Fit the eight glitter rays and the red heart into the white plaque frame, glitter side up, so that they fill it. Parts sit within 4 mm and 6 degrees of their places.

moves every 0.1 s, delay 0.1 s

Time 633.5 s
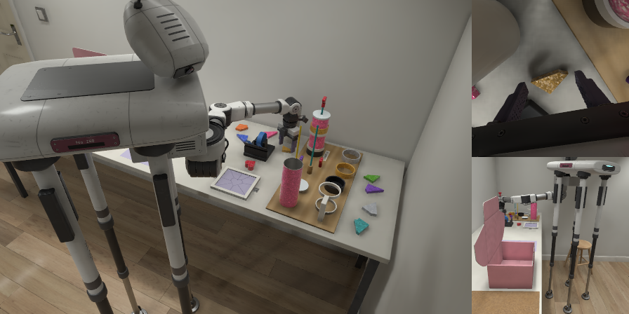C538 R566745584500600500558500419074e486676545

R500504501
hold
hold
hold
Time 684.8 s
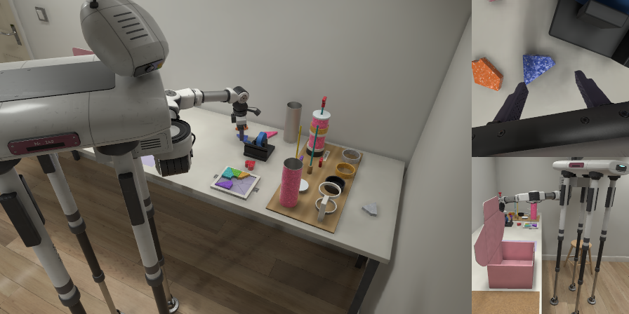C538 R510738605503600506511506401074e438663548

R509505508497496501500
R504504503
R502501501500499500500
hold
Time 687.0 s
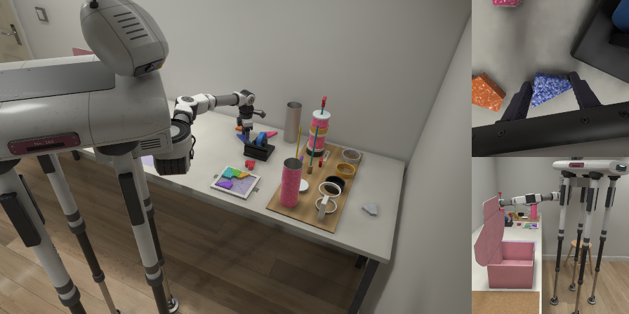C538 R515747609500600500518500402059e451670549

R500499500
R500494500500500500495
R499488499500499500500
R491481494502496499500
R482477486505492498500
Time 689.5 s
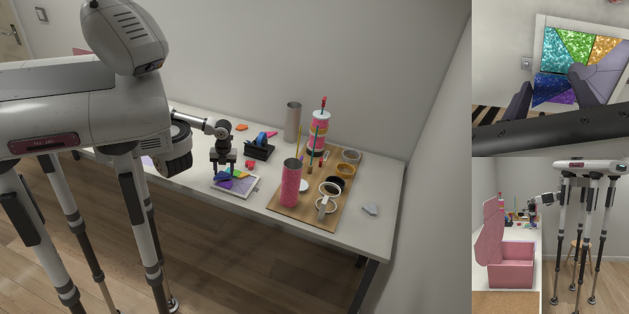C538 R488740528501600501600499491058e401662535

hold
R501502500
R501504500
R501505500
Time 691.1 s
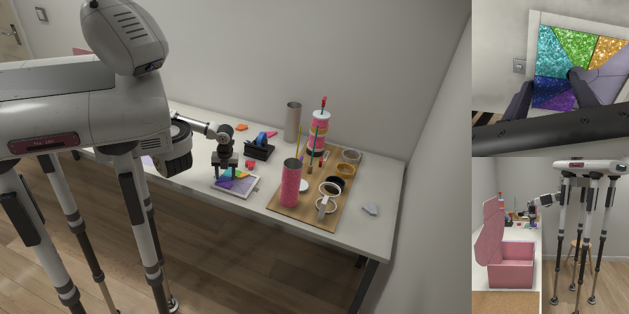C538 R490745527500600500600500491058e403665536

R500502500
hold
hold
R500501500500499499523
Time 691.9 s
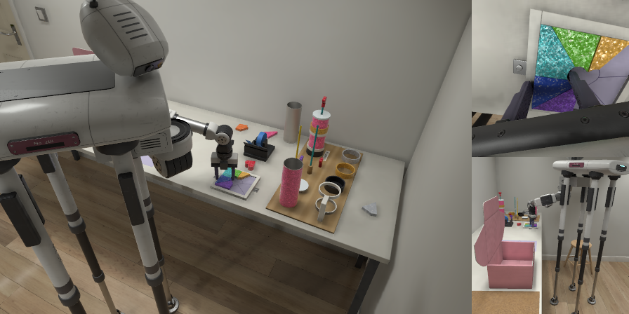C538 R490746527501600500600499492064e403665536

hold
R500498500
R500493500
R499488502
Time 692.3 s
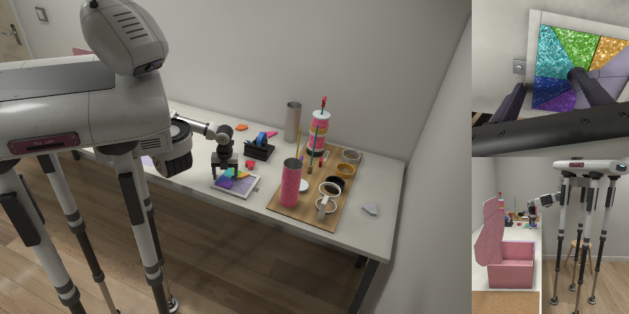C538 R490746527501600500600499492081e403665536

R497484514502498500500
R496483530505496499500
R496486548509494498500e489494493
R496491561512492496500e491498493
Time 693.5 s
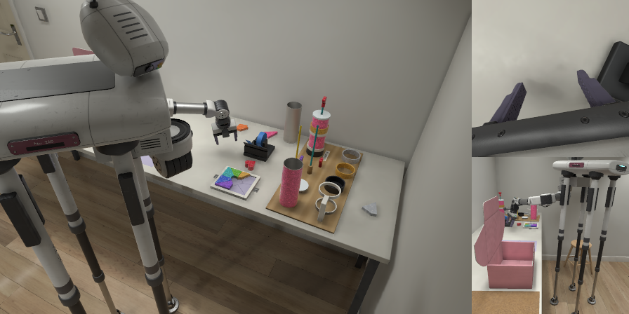C538 R492736590510594533598484514081e404664536

R521503564500493503500
R523503562500493506500
R525503558500493508500
R525503553501493509500
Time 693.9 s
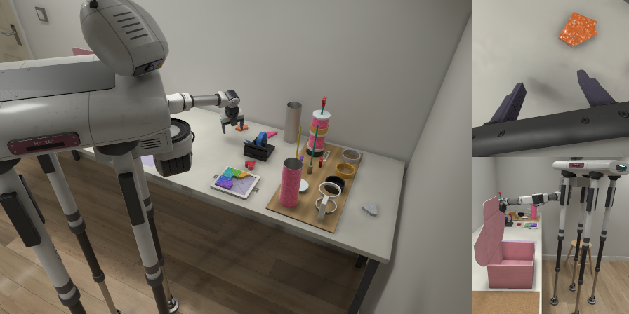C538 R500737617502594533596489524081e423666545

R523504544502494508500
R519504535503495507500
R514504523503497505500
R509504513
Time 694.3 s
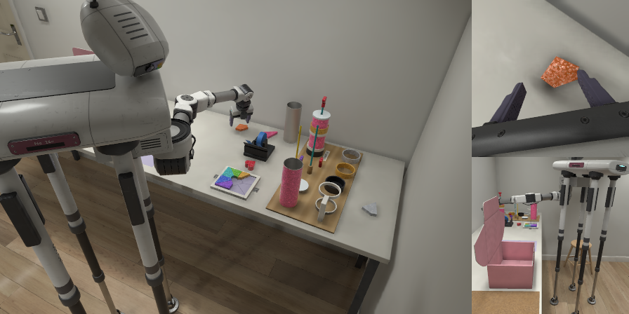C538 R508738634490593534595499532081e451669549

R505503506
R502502502501500500500
hold
hold
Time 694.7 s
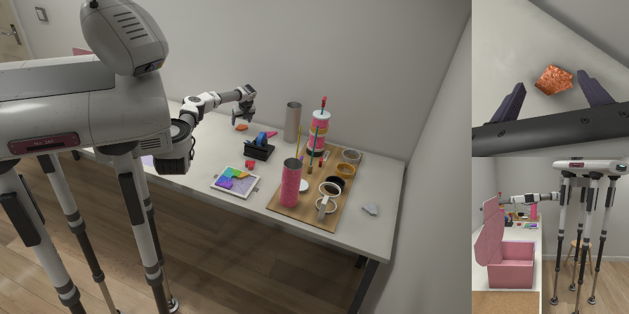C538 R510739636488593535595499533081e459670548

R501505501500500501504
R501511502
R502515502
R501515501
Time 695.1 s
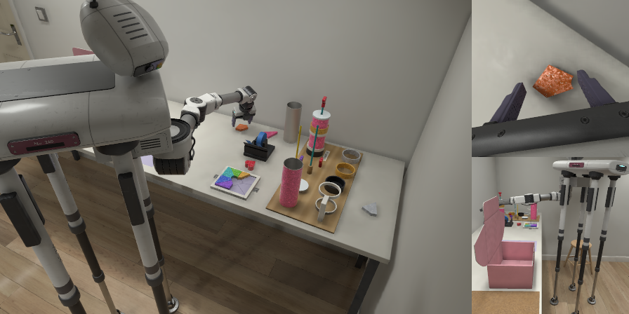C538 R511742636488593535595500533081e460671548

R501511501
R500508500
hold
hold
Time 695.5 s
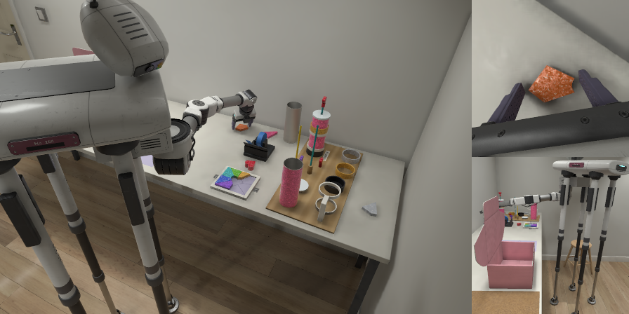C538 R511746637488593536595500533085e462674548

hold
R500500500500500500482
hold
hold
hold
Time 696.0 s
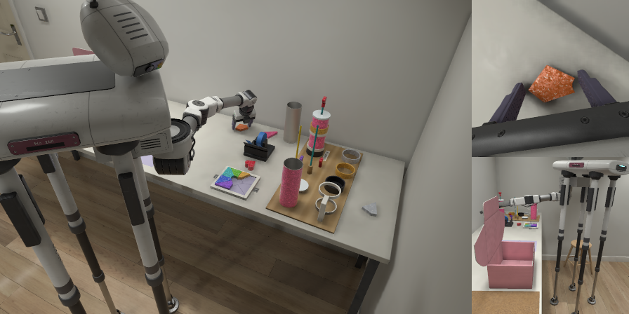C538 R511746637488593536595500533075e462674548

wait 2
R500499500500500500495
R500494500
R499488499500501500500
R496483492498507501500
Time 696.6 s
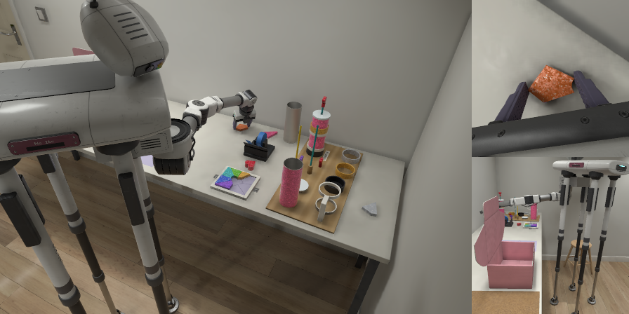C538 R511746637488593536595500533071e462674548

R491482484496515503500
R487482475494524503500
R485484467493530503500
R485486463494532502500
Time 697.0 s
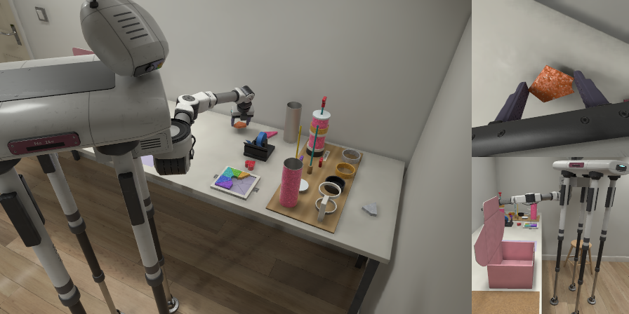C538 R508739631491594534599505514071e450668549

R486489461496533502500
R487491460498534503500
R488492460499534503500
R490493459501533504500
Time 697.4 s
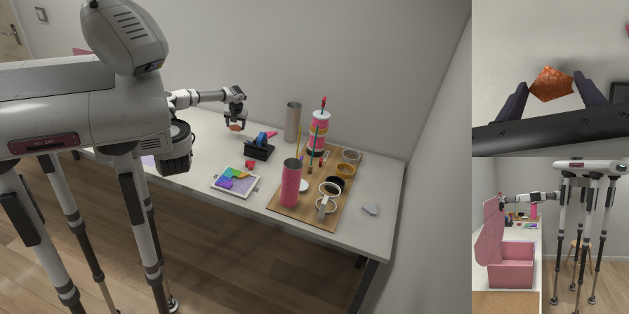C538 R503735617501595531596508474071e429662546

R491495458503533505500
R493496458504533506500
R494496457504532507500
R497496457504532508500
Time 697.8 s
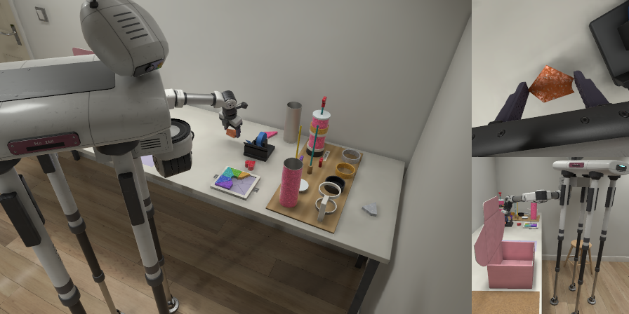C538 R498732598509594532569517430071e414658541

R498498456503532509500
R500500456501532510500
R502501456500532510500
R505501455497532509500
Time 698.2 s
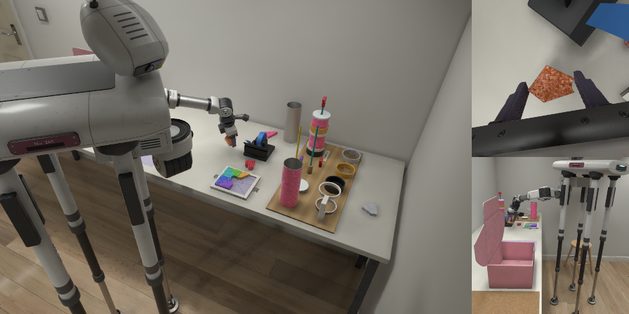C538 R497731580512594532529527408071e407651537

R506502454494532508500
R509503454491532507500e505498502
R511504455490533506500e507503504
R514505456487533504500
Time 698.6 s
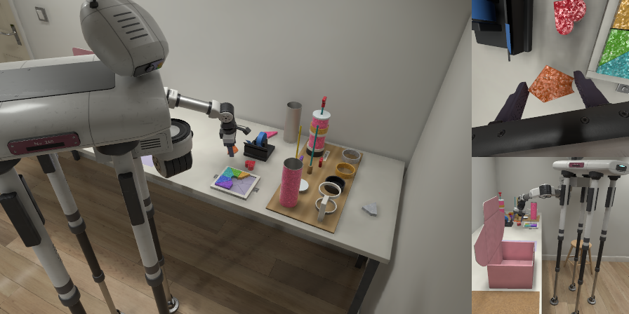C538 R499732561513597520482522404071e408648537

R515505456485533501500
R517506456484533499500
R519507458484532497500
R521508461485531495500
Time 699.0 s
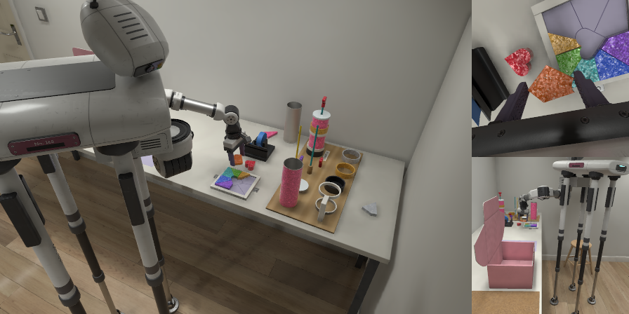C538 R505734543513599495440504420071e411652540

R520508464487529493500
R518508471490524493500
R515508478492519493500
R510508486495512495500
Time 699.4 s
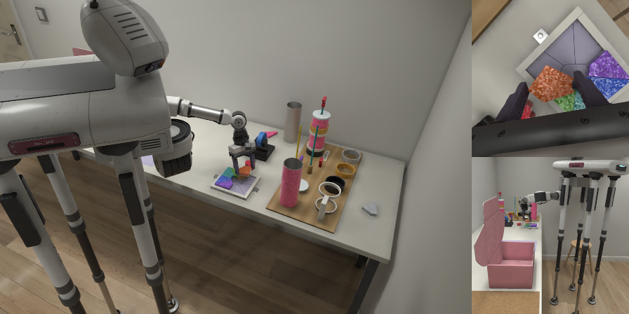C538 R513737529514595472413498450071e417662543

R506507492498507497500
R503504497
hold
hold
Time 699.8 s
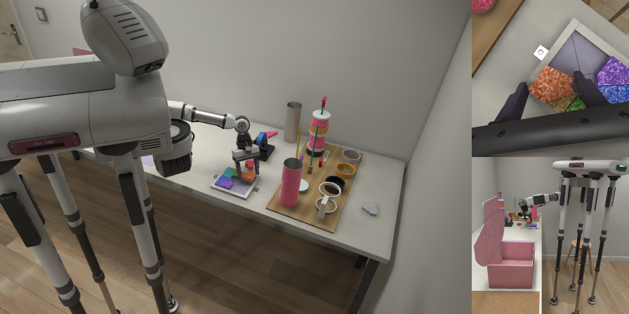C538 R516740525515593466408500461071e420667544

hold
R499501500
R499504501500501500500
R500506501
R500507501
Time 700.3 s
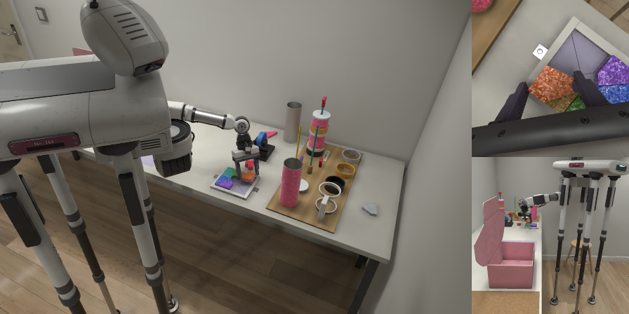C538 R516741525515593466407501462071e420667544

R500508500
R500507500
R502505501
R503503502
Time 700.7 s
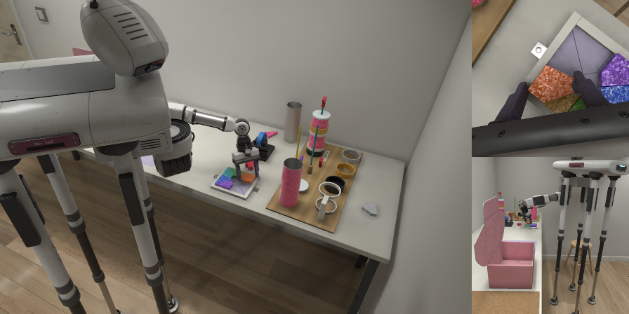C538 R516744525515593466407501462071e420669544

R502501502
R501500502
R500501501
R500502500
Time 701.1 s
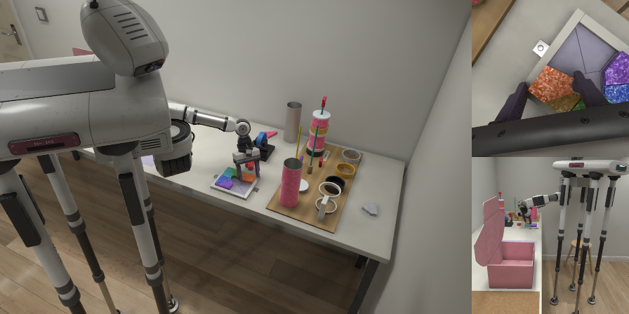C538 R517745526515593466407501462071e421669544

R500502500
hold
hold
R500501500500500500510
R500501500500500500507
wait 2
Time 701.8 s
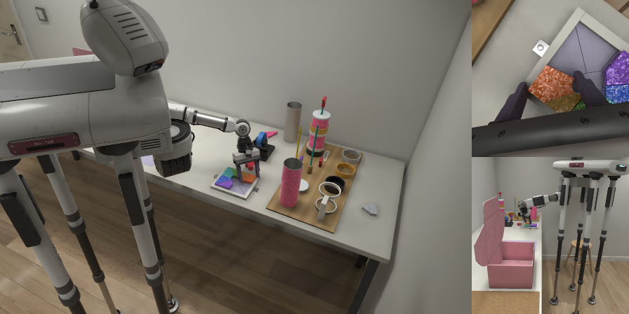C538 R517745526515593466407501462071e421670544

hold
hold
R500497500
R500491500
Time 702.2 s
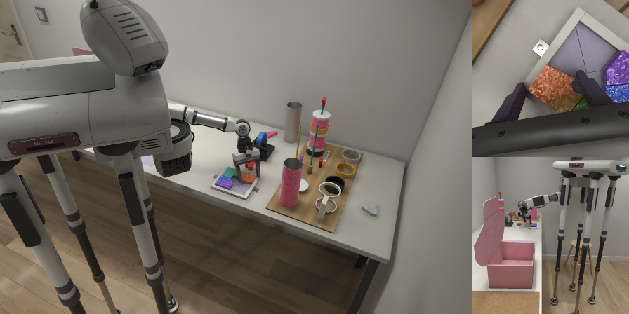C538 R517745526515593466407501462078e421670544

R501480500
R504467499501499500500
R513457499504498500500
R524450499508497499500
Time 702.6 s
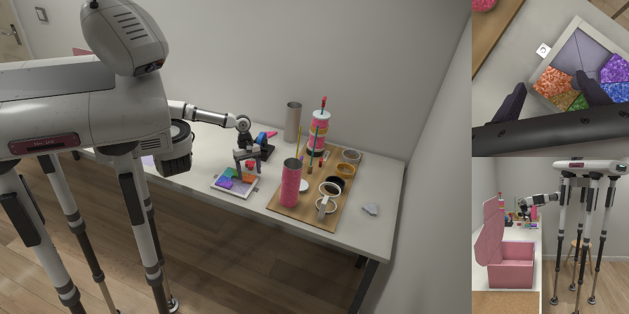C538 R518738526515593466408501462078e421666544

R535450499512496498500
R543453498515494498500
R549459497516492497500
R552464496517490496500
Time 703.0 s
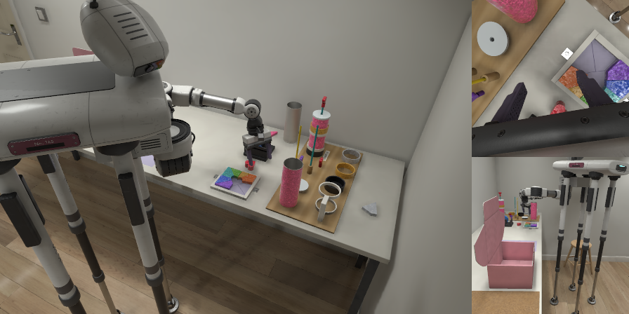C538 R530718525518597482410509457078e431651546

R555470495516489495500e552469498
R558475493514488494500
R560481490509486493500
R560487487505485493500
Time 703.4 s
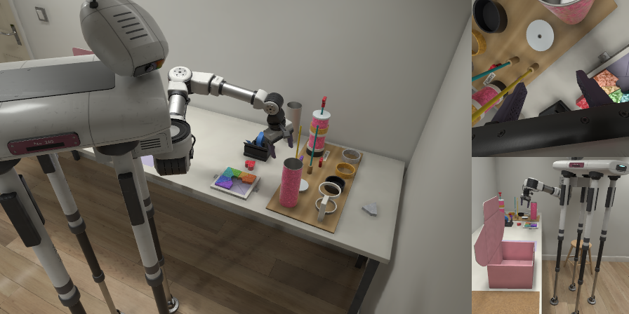C538 R552705523525597506418525448078e453637545

R560494484500484493500
R559500482496483494500
R557506480492481494500
R555510478490481495500
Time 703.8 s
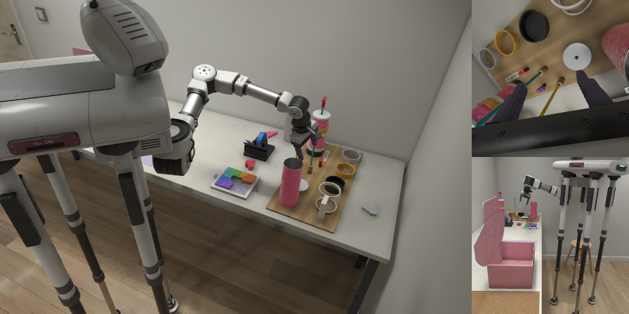C538 R577701516531594514434532432078e476635541

R552515477489480496500
R550518476489479496500
R548522475489478497500
R546525475490478497500
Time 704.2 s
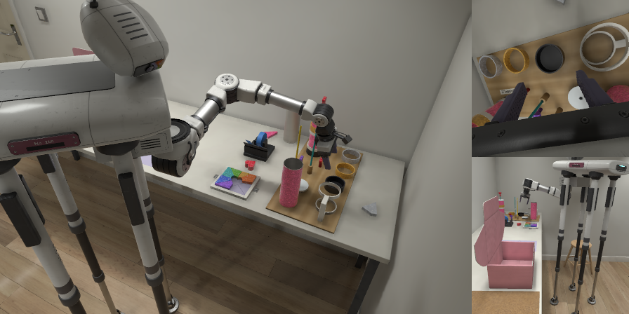C538 R599705507534594509458524412078e496642534

R543527475491477498500
R541529475492477498500
R540531475493476498500
R538533475494476497500
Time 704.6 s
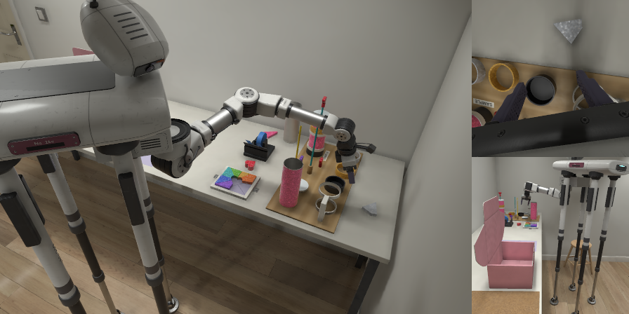C538 R617715496534594508489512401078e513650522

R536535475495477497500
R532536477496478497500
R527535480497481497500
R520532485498485498500
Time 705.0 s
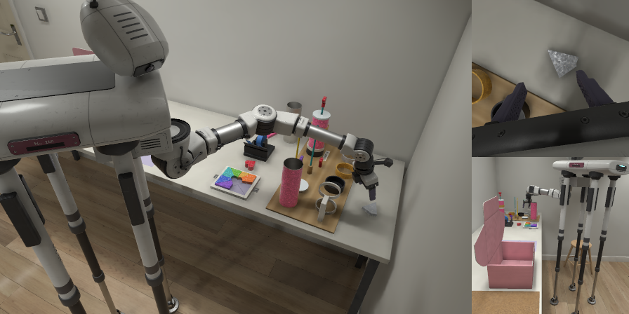C538 R632728486534593511521504402078e527660505

R512526491498490498500
R506519496499494499500
R502512499
R501506500
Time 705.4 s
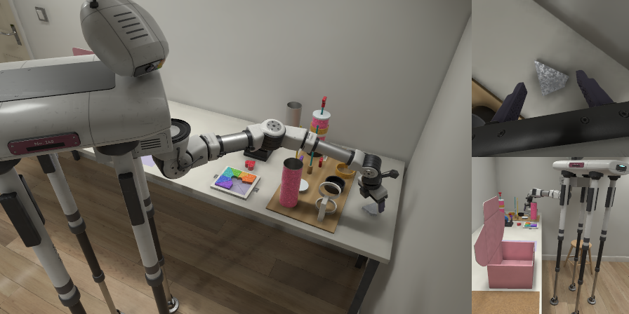C538 R638738481535593514536500407078e533667495

hold
hold
hold
R500505500500500500491
R501510499
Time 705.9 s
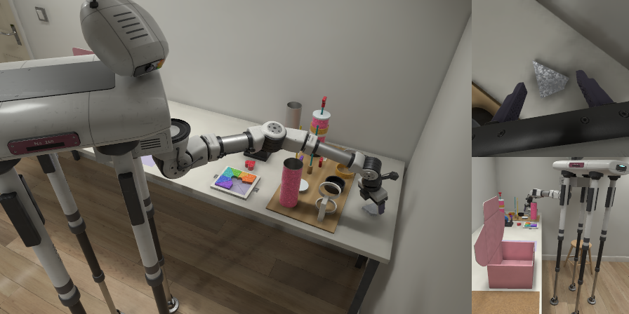C538 R639740481535593514537500407078e533668494

R502514499
R502513499
R501510499
R500507500
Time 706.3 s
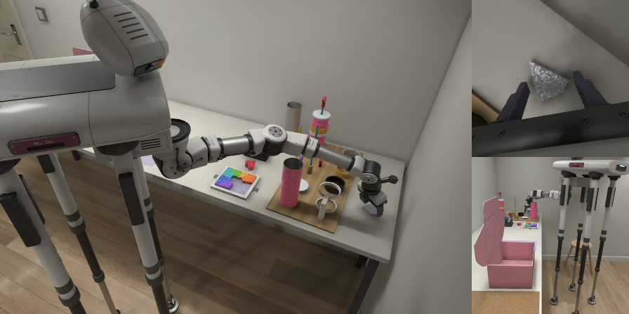C538 R639744480535593514537500407069e533671492

R500504500
hold
hold
hold
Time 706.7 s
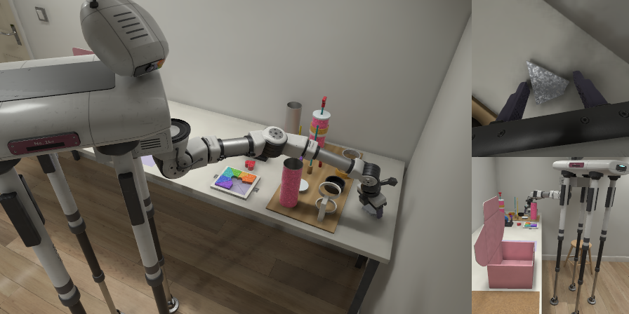C538 R639746480535593514537500407069e534672492

R500500500499500499482
hold
R500500501500500500500
hold
R500500500
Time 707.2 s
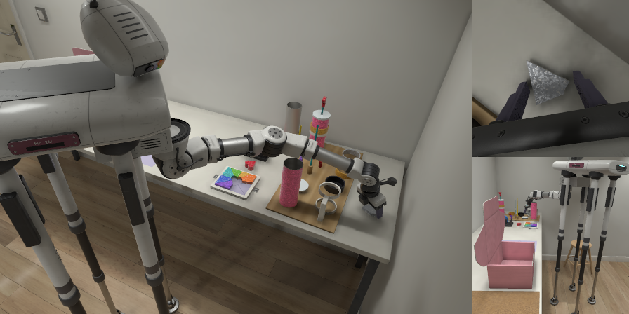C538 R639746480535593513537500407069e533672492

hold
hold
hold
R500497500500500500494
R500491500
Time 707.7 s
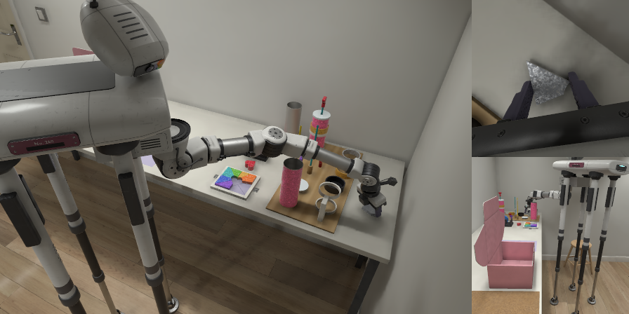C538 R639746480535593514537500407055e533672492

R497482503501502501500
R491473508501507502500
R484465514502513503500
R476462520502519504500
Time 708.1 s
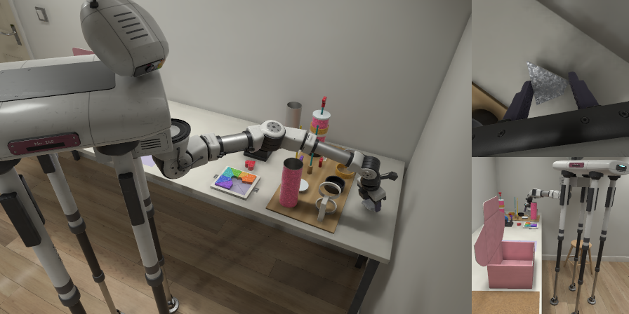C538 R638740482535593513533501406055e532668496

R470462523503522505500
R466464525504524505500
R463466526505525504500
R461469527506525502500
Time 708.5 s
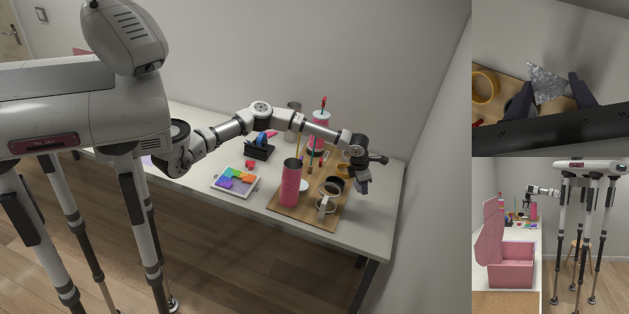C538 R625723492532594508500509400055e523657512

R459472526507524501500
R458475525509524501500
R456477525510524502500
R454480525511524502500
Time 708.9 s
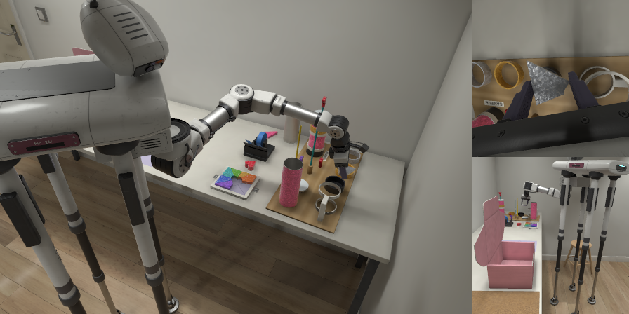C538 R608712502534594508467520408055e507648527

R452483523512524502500
R450487521512524503500
R449491520511524505500
R447495518509524506500
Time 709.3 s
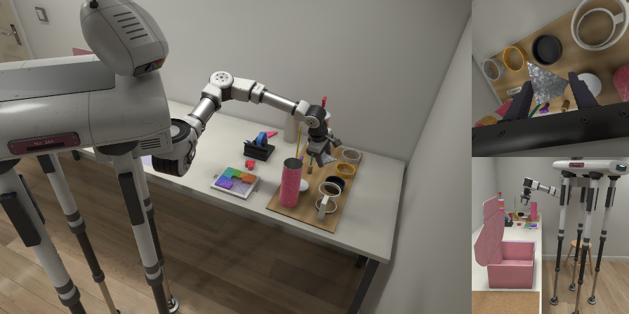C538 R588706512534593513438532428055e488640537

R446499515507525508500
R445503512504525510500
R445507509501525512500
R444511507498525513500
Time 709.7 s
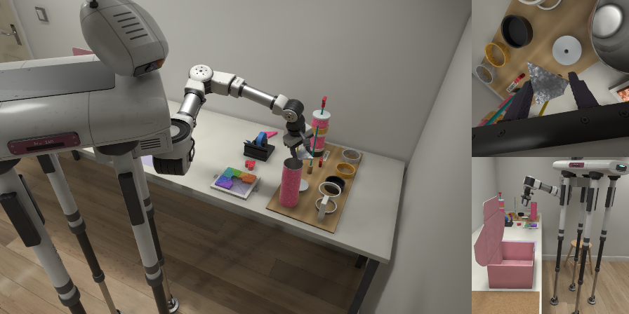C538 R569706517529595512417531453055e469636543

R445515504495525513500
R445517502492525513500
R447520500489525512500
R448523498487525512500
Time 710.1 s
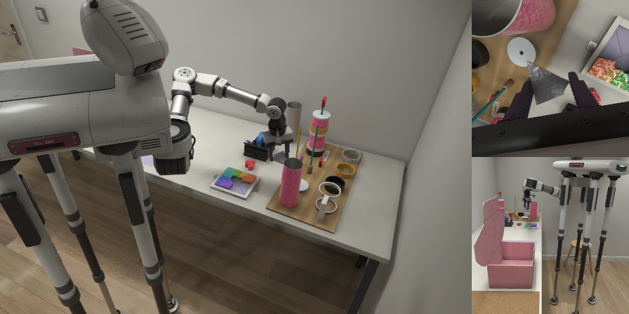C538 R543712519511599497401511488055e454639546

R449526496486525510500
R450529495486525509500
R453531495486523506500
R458534495487521505500
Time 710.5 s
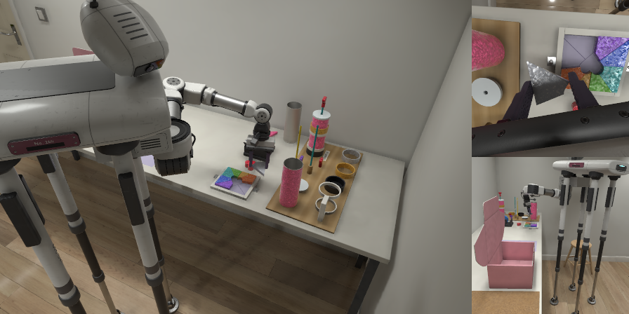C538 R523723518493597478403499522055e441649548

R465534495490517503500
R475532496493513501500
R484526498496508500500
R493519499498504500500
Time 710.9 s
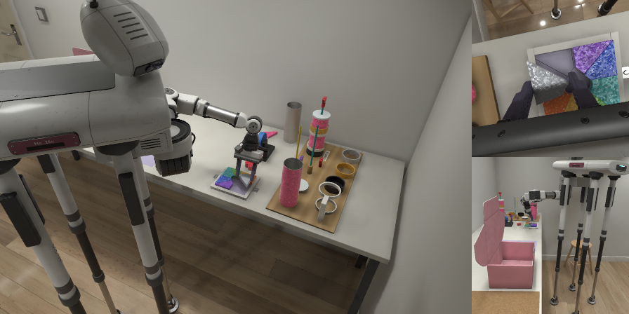C538 R510736516485593467410500543055e433660547

R498511500
hold
R500501500
hold
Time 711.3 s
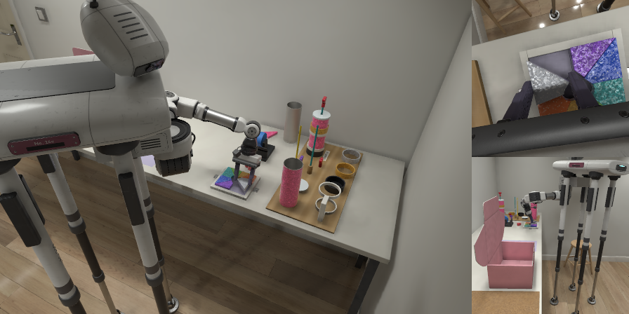C538 R509741516484593467411500545055e432663547

hold
R501499499500500499500
hold
R501500499
R501502500
R501505500
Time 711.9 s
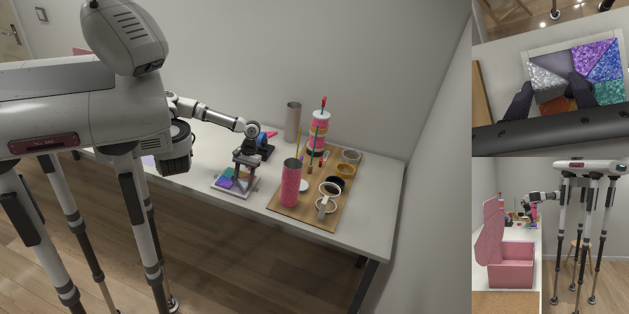C538 R509740516485593467411501545055e432663547

R500507500
R500508500
R500507500
R501505500
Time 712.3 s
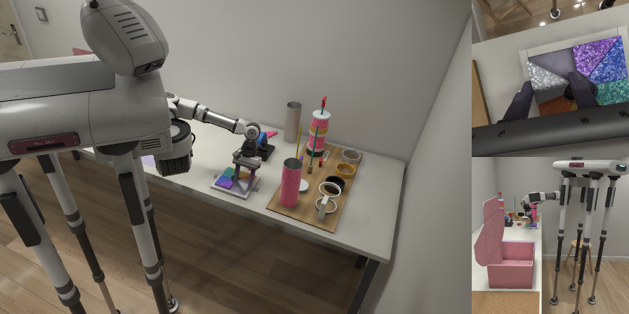C538 R509743516485593467411501545055e433665547

hold
R502501500
hold
R501502500
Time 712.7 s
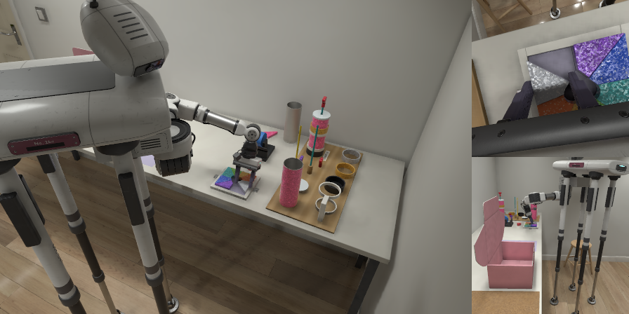C538 R509744516485593467411501545055e433665547

R500502500
R500502500
hold
hold
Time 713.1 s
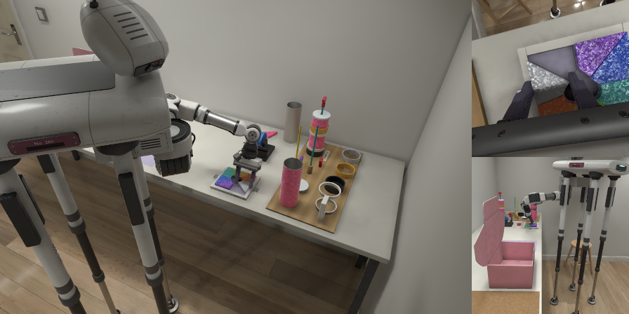C538 R510745516484593467411501545055e434666548

hold
R500500500500500500513
hold
hold
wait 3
